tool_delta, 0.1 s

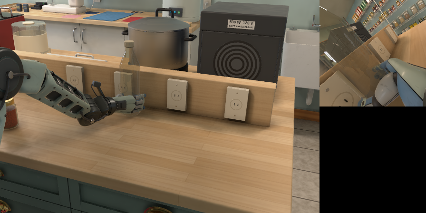R -98 488 1184, 17 16 97, 99 0 -17, 65, tips 13 3 104, 18 87 105, 3 74 106, -11 76 103, -24 89 85. Camera 550, 1 41 91, 100 -1 0

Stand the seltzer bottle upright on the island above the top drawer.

R506500499500500500485t502540492i500478503m500486497r500493500
